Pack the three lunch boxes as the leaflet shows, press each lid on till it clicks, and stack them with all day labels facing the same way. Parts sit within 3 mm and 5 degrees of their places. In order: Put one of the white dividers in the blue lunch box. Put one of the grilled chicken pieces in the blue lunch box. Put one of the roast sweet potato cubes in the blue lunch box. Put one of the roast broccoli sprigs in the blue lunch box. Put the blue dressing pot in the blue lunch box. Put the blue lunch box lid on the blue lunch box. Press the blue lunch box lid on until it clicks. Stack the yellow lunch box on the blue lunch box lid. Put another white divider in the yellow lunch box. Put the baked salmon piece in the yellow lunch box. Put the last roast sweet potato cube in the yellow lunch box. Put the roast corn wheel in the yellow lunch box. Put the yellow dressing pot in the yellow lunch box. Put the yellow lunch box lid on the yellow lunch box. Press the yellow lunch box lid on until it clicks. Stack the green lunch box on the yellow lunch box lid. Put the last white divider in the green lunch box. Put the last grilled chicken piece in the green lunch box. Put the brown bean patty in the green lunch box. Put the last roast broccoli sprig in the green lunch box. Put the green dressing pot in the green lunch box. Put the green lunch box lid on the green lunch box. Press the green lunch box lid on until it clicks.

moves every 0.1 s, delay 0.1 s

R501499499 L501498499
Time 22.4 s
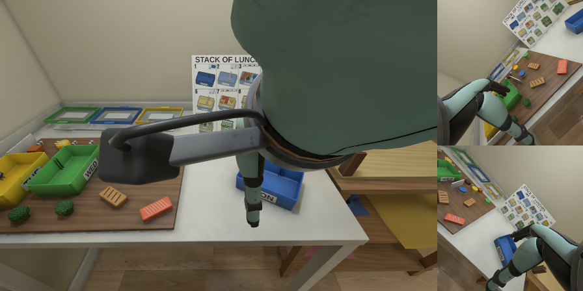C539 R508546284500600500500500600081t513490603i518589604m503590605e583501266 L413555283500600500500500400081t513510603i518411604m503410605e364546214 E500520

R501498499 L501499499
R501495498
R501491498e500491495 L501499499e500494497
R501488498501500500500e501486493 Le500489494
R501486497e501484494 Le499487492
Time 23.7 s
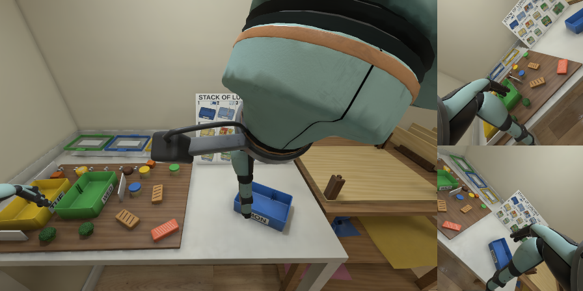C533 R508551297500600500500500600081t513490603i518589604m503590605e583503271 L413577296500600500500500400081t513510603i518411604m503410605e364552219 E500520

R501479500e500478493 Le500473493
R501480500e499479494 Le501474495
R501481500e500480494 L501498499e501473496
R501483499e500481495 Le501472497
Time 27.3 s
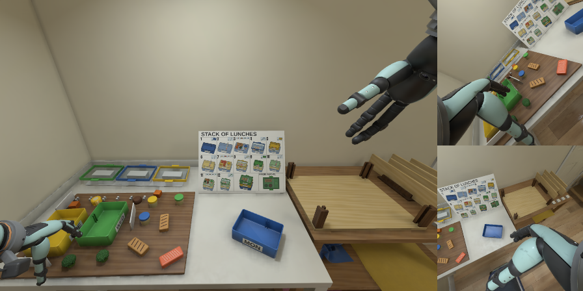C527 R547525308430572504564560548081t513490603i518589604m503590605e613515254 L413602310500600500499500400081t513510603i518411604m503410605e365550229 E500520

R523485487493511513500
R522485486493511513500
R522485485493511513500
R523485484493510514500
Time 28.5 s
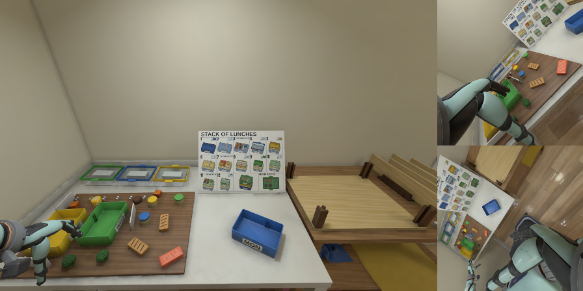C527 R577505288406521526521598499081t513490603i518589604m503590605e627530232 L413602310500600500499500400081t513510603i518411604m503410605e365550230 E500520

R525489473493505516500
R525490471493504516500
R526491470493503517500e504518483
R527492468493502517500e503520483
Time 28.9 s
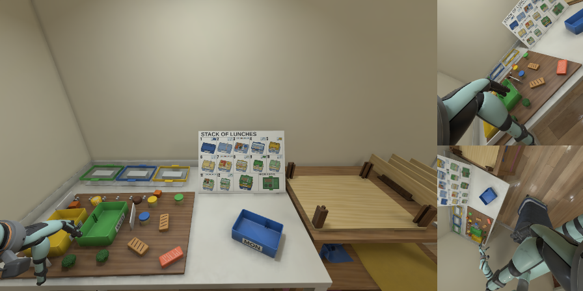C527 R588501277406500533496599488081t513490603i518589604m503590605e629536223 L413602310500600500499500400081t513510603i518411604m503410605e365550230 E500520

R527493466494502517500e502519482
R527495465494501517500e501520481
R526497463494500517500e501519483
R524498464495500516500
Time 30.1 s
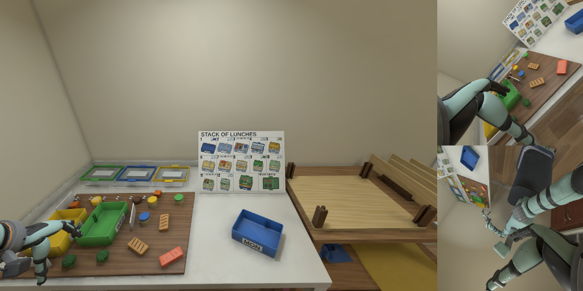C527 R612497245417459538447580472081t513490603i518589604m503590605e629554207 L413602310500600500499500400081t513510603i518411604m503410605e365550230 E500520

hold
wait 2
R499497498
hold
hold
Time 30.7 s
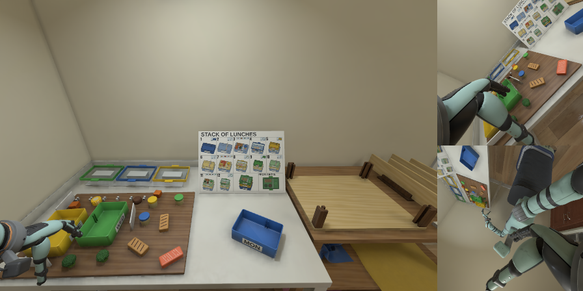C527 R612497245417459538447580472081t513490603i518589604m503590605e629554207 L413602310500600500499500400081t513510603i518411604m503410605e365550230 E500520

R499498499
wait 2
E505507
E521529
E542557
E557577
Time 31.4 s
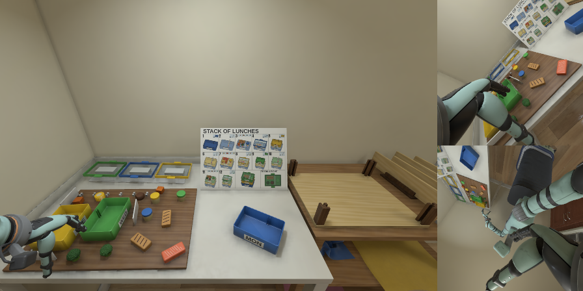C529 R612496243418459540446580474081t513490603i518589604m503590605e629553204 L415601312500600500497500400081t513510603i518411604m503410605e365549233 E501522

E556576
E540553
hold
hold
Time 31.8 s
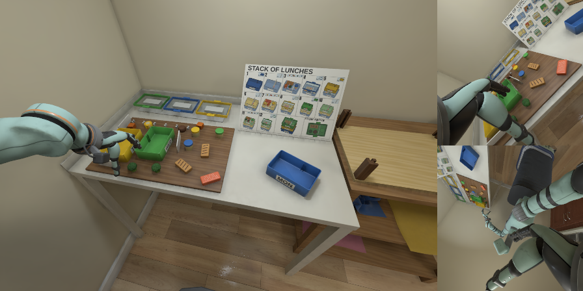C546 R613489219429459557442580486081t513490603i518589604m503590605e621546178 L436594330500600500475500403081t513510603i518411604m503410605e370542264 E514540

hold
hold
hold
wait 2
B506503492
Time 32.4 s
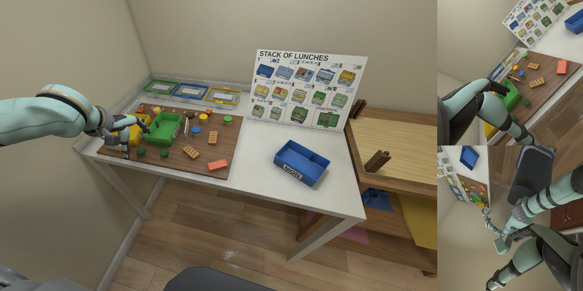C548 R613488216431459559442580488081t513490603i518589604m503590605e620545174 L439593332500600500472500404081t513510603i518411604m503410605e371541268 E516542

B516507478
B528511463
B539515450
B547519440
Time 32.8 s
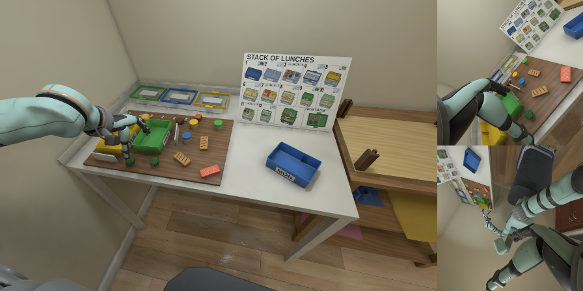C548 R613489216431458559442580488081t513490603i518589604m503590605e621545177 L439592333500600501472501404081t513510603i518411604m503410605e371541266 E516542

B551520434
B553520432
B550519435
B544517442
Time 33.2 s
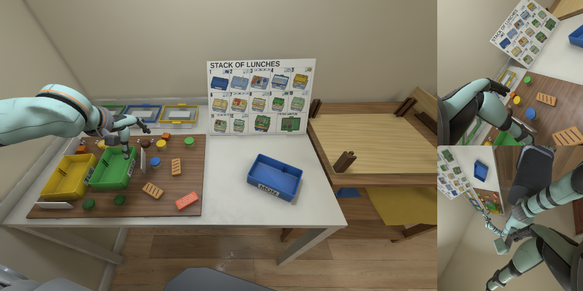C548 R613488216431459559442580487081t513490603i518589604m503590605e622545174 L439593332500600500472500404081t513510603i518411604m503410605e371541261 E516542

B536514453
B525510467
B512505484
hold
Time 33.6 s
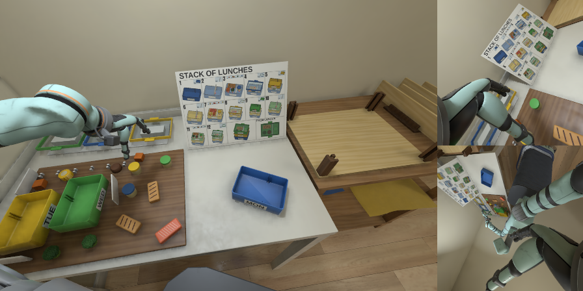C549 R613488215431459559442580487081t513490603i518589604m503590605e620545172 L439593331500600500472500404081t513510603i518411604m503410605e371541264 E516542

hold
hold
hold
hold
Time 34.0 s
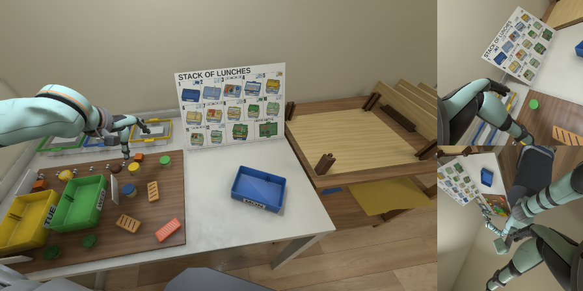C548 R613488216431458559442580488081t513490603i518589604m503590605e620545175 L439593333500600500472500404081t513510603i518411604m503410605e371541269 E516542

hold
hold
hold
hold
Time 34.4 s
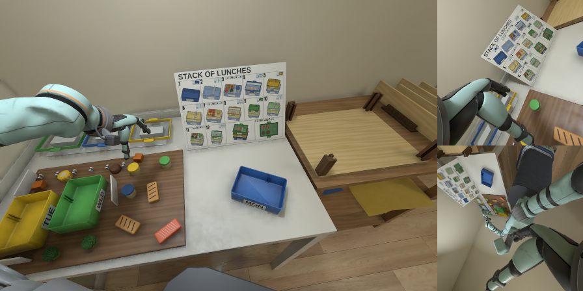C548 R613488216431459559442580487081t513490603i518589604m503590605e620545174 L439593332500600500472500404081t513510603i518411604m503410605e371541268 E516542

hold
Li501500500
Lm501500500
Li502500500m502500500
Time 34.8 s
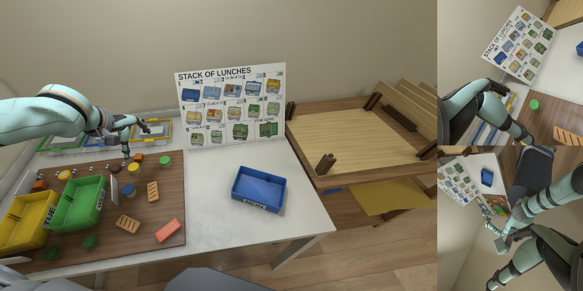C548 R613488216431459559442580488081t513490603i518589604m503590605e620545174 L439593332500600500472500404081t513510603i518411604m503410605e371541268 E516542

hold
hold
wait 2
L495498498500504500500t500499500i500503501m500501500
L490500496500508500500t500494501i500509501m500507500
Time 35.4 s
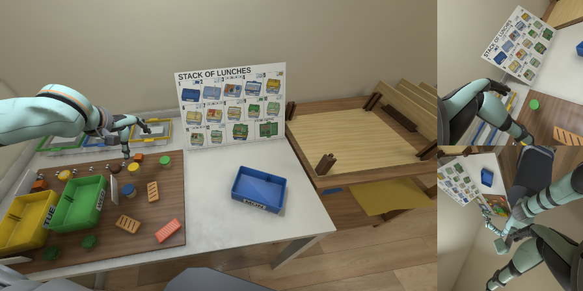C548 R613488216431459559442580488081t513490603i518589604m503590605e620545174 L439593332500600500472500404081t513510603i520411604m505410605e371541268 E516542

L483509493500512500500t500489501i500514501m500512500
L479517492500515500500t500485501i500512500m500512500
L477522491500517500500t500487500i500510500m500512500
L477524491500517500500t500488500i500511500m500512500
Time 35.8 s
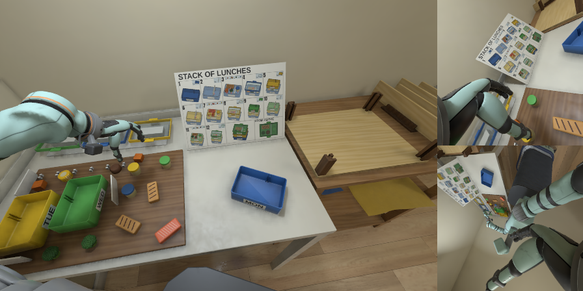C548 R613488216431459559442580488081t513490603i518589604m503590605e620545174 L433597330500600500456500410066t513500605i520424606m505421605e367557260 E516542

L477524491500518500500t500488500i500512500m500512500
L477524492500518500500t500487500i500511500m500512500
L477524492500518501500t500489500i500512500m500512500
L477524491500518501500t500490500i500506500m500511500e504521486
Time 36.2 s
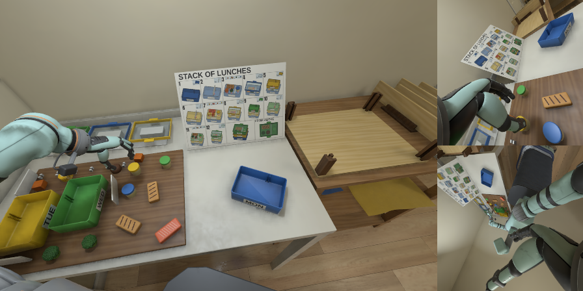C548 R613488216431459559442580488081t513490603i518589604m503590605e620545174 L423608327501600500434501425038t513486605i520437606m505435605e367571249 E516542

L477524491500518500500t500497500i500505500m500505500
L478523492500517500500t500497500m500503500
L481520493500515501500t500498499i500504499m500502499
L484517495500513501500t501490497i499506498m500505498
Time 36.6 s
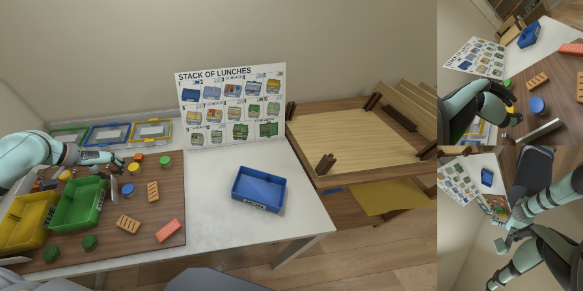C548 R613488216431459559442580488081t513490603i518589604m503590605e620545174 L413619323501600500416501445022t513478605i520444606m505444605e369579244 E516542

L488512496500509501500t500498500i500501500m500501500
L492507497500506500500t500493498i500503499m500503499
L496502498t501490497i500505499m500505498
Lt500503501i500498501m500498501
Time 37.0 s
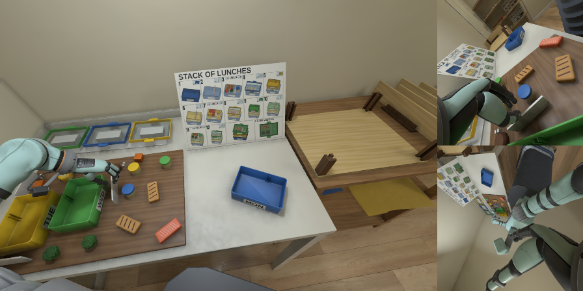C548 R613488216431459559442580488081t513490603i518589604m503590605e620545174 L408626321501600500409501459013t513473604i520448605m505447605e370582243 E516542

hold
hold
hold
hold
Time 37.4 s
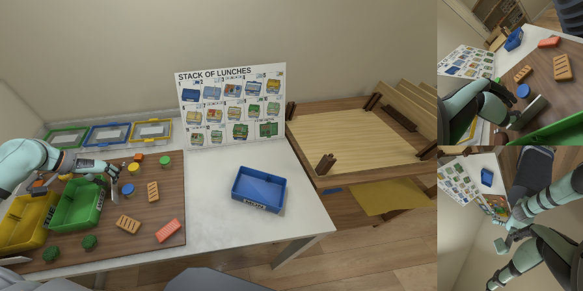C548 R613488216431459559442580488081t513490603i518589604m503590605e620545174 L408626321501600500409501459016t513474604i520446606m505445605e370582243 E516542

hold
L499498500
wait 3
L499506497
L499513496
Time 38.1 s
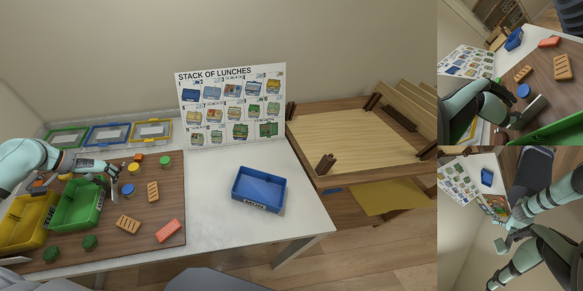C548 R613488216431459559442580488081t513490603i518589604m503590605e620545174 L407626321500600500409501459018t513476604i520446606m505445605e370582243 E516542

L499515497
L499514499
L500512500
L500509499
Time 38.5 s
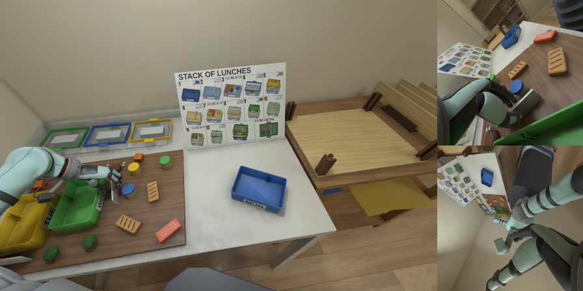C548 R613488216431459559442580488081t513490603i518589604m503590605e620545174 L407633320501600500409501459018t513476604i520446606m505445605e371585242 E516542

L500504499
hold
L500499500
Lt500497500i500504500m500503500
Lt500495500i500506500m500505500
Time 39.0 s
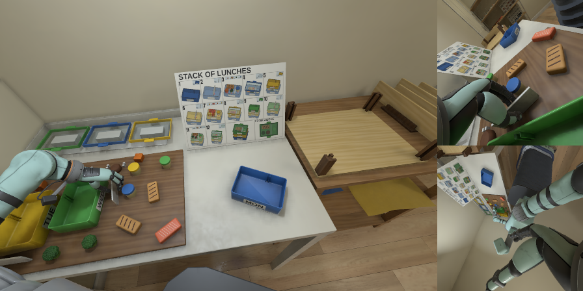C548 R613488216431459559442580488081t513490603i518589604m503590605e620545174 L407635320501600500409501459018t513476604i520446606m505445605e372587242 E516542

Lt500495500i500507500m500506500
Lt500495500i500507500m500506500
Lt500495500i500507500m500506500
Li500506499m500506500
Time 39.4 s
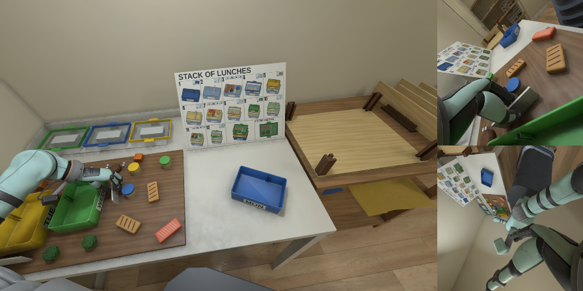C548 R613488216431459559442580488081t513490603i518589604m503590605e620545174 L407635320501600500409501459007t513471605i520452606m505451606e372587242 E516542

Lt500495500m500506500
Lt500496498i499504498m500502498
Lt501489496i499506498m500503497
Lt502483493i498508497m499505496
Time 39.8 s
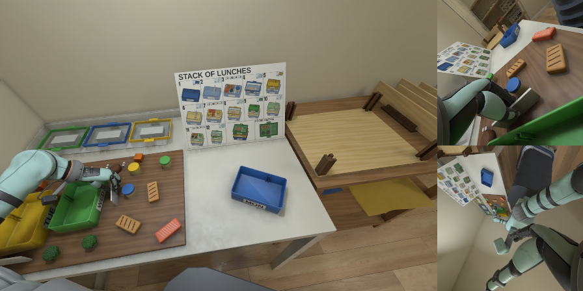C548 R613488216431459559442580488081t513490603i518589604m503590605e620545174 L407635320500600500409501459001t513469605i520456606m506456606e372587242 E516542

Li498508497m499506496
L500497500i497509496m499507496
L500488499500501500500
L502477499t502484494
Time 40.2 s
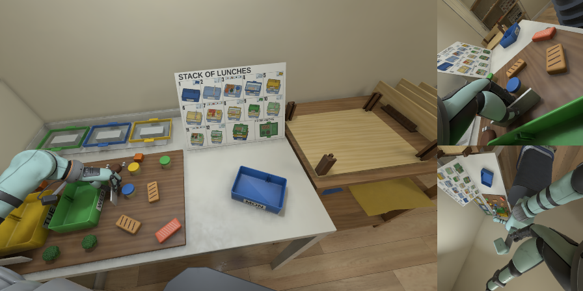C548 R613488216431459559442580488081t513490603i518589604m503590605e620545174 L407634320501600500409501459000t513468604i520457606m505455605e372587242 E516542

L509467500500504500500
L518462499500507500500
L531469499500508500500
L542480499500509500500e500492523
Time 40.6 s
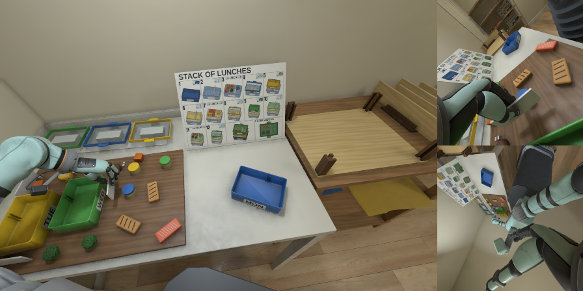C548 R613488216431459559442580488081t513490603i518589604m503590605e620545174 L411622320500600500407500464000t513468604i520457606m505455605e369579245 E516542

L549490499500509499500e503499527
L551497500500509499500e505502530
L551500499500509499500e509504534
L552500499500509499500e512507536
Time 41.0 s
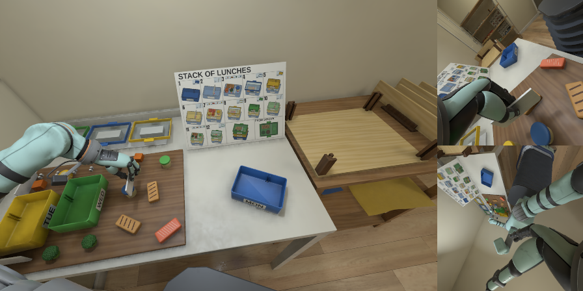C548 R613488216431459559442580488081t513490603i518589604m503590605e620545174 L431617319499600500403499477000t513468604i520457606m505455605e369576256 E516542

L552500499500509499500e516511538
L551499499500509499500e520515538
L552499498501509499500
L552500499501509499500
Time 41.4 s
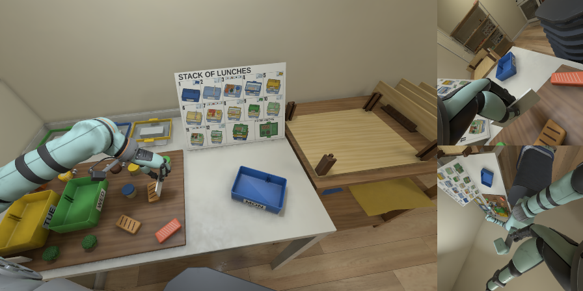C548 R613488216431459559442580488081t513490603i518589604m503590605e620545174 L454618319499600500400499491000t513468604i520457606m505455605e376581273 E516542

L552500499500509499500
L552500499500509499500e539521536
L552500498500509499500
L552499498500509499500
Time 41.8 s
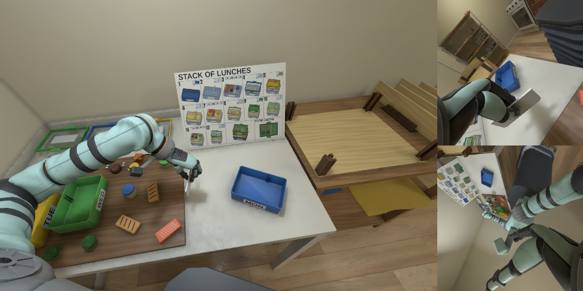C548 R613488216431459559442580488081t513490603i518589604m503590605e620545174 L476618319499600500400499504000t513468604i520457606m505455605e391588289 E516542

L552499498501509499500
L552500498501509499500
L552500498501509499500e551510520
L551500498500509499500e552509516
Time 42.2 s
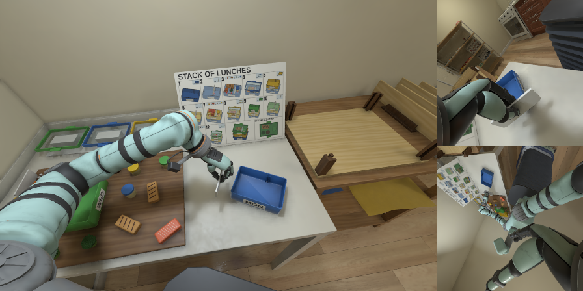C548 R613488216431459559442580488081t513490603i518589604m503590605e619545174 L499619318499600500402499518000t513468604i520457606m505455605e410592302 E516542

L551500498500509499500
L550500499501508499500
L543502499501507499500t503484493m500506497
L535504498501506499500
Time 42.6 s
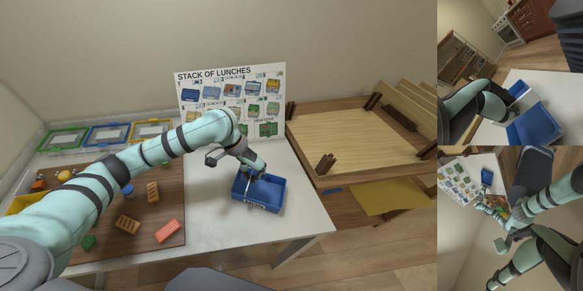C548 R613488216431459559441580488081t513490603i518589604m503590605e619545174 L521619318499600500405499530000t513468604i520457606m505455605e432594309 E516542

L523507498501504499500
L512508499501502499500
L504505499
L500501499500501499500
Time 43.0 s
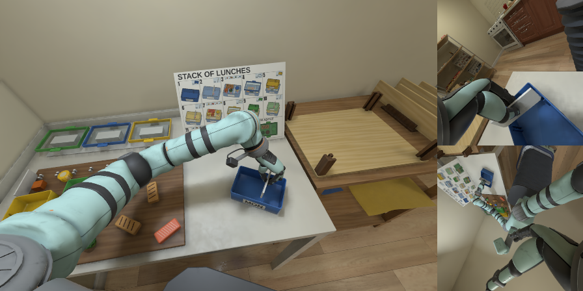C548 R613488216431459559441580488081t513490603i518589604m503590605e619545174 L532623318499600500407499536000t513467604i520457606m506455605e443595309 E516542

hold
hold
L500500499502498504500
L501502498503496508500
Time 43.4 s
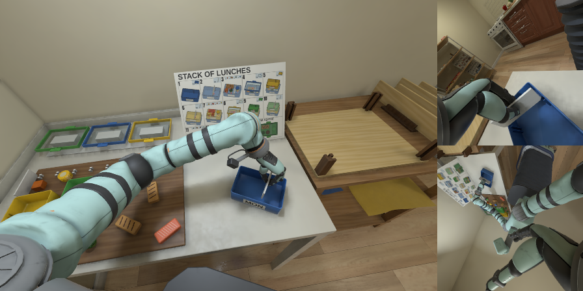C548 R613488216431459559442580488081t513490603i518589604m503590605e619545174 L533623318500600500407500537000t513467604i520457606m506455605e444595309 E516542

L501503498504496510500
L501503498504496511500
L501503498503496510500
L501503498503497509500
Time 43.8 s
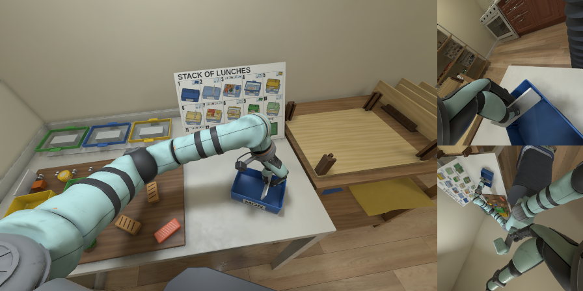C548 R613488216431459559441580488081t513490603i518589604m503590605e619545174 L533625317486599505406485531000t513467604i520457606m506455605e448591311 E516542

L501502498502498505500
L502501498
L502501498
L501502498500500499500
